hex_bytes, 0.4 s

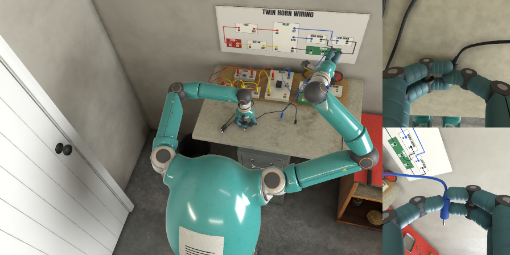R 356 988 934, 45 25 86, 33 -94 10, 3, tips 0 -12 129, 12 8 130, -12 9 131. L 33 1472 996, 0 100 1, 96 0 -29, 0, tips 0 4 126, 12 0 128, -12 0 127. Base. Camera 2340, -13 82 56, 99 16 0

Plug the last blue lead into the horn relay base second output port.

800800800800800800FFF800800800800800800800800800800800800800800800FFF800800800800800800800800800800800800
